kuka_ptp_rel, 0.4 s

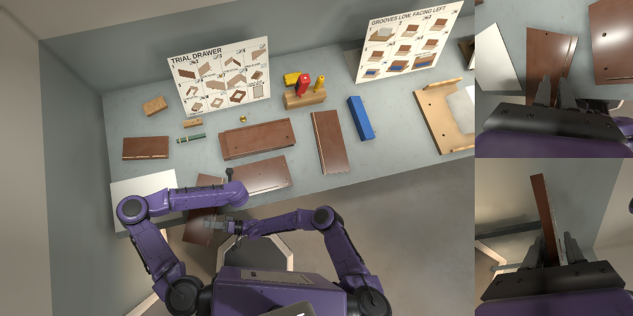R joints 58 -5 48 78 -105 50 53, 260 257 826, 5 100 0, 0 0 100, 40. L joints 81 48 76 124 24 121 29, 382 213 897, 5 39 -92, -13 -91 -39, 18. Torso joints 802. Base. Camera 274 109 2008, 24 3 -97, 7 -100 -1

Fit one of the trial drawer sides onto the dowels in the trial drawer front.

R: PTP_REL {A1 -0.02, A2 0.02, A3 0.07, A4 0.18, A5 0.09, A6 -0.01, A7 -0.20}
R: GRIP(0.4)
